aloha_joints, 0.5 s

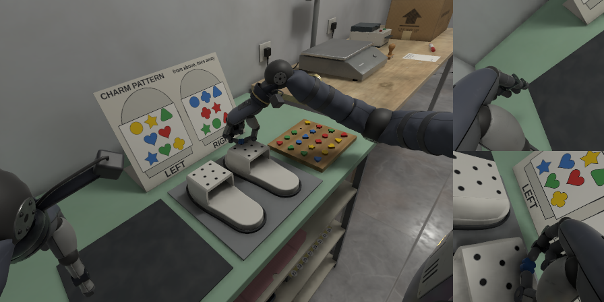R joints 61 29 -40 91 64 -83 -4, 611 -112 78, 2 2 -100, 68 74 3, 7, tips 18 31 106, 18 61 108, 6 44 65, -10 42 58, -22 41 52. L joints 94 80 -71 119 78 -82 40, 482 356 175, 0 0 -100, -100 -2 0, 96, tips 15 12 123, 21 -103 125, 4 -106 126, -13 -107 121, -28 -104 102. Torso joints 597. Camera 158 303 491, 64 -50 -58, -67 -74 -10
[1.642, 1.392, -1.232, 2.072, 1.370, -1.425, 0.692, 1.00, 0.015, 0.012, 0.123, 0.021, -0.103, 0.125, 0.004, -0.106, 0.126, -0.013, -0.107, 0.121, -0.028, -0.104, 0.102, 1.065, 0.499, -0.706, 1.584, 1.111, -1.448, -0.076, 0.07, 0.018, 0.031, 0.106, 0.018, 0.061, 0.108, 0.006, 0.044, 0.065, -0.010, 0.042, 0.058, -0.022, 0.041, 0.052, 0.597]

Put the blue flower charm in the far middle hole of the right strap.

[1.643, 1.392, -1.232, 2.072, 1.370, -1.426, 0.692, 1.00, 0.015, 0.012, 0.123, 0.021, -0.105, 0.125, 0.004, -0.107, 0.126, -0.013, -0.107, 0.121, -0.028, -0.104, 0.102, 1.061, 0.501, -0.707, 1.585, 1.109, -1.444, -0.077, 0.03, 0.018, 0.032, 0.105, 0.018, 0.058, 0.107, 0.006, 0.044, 0.065, -0.010, 0.041, 0.058, -0.021, 0.041, 0.052, 0.597]
